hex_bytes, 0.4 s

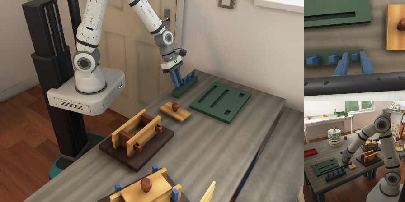R 131 647 1059, 33 91 -25, -60 0 -80, 26. Base. Camera 723, 0 58 81, 100 0 0

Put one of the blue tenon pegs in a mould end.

7FF803822800800800FFF800800800
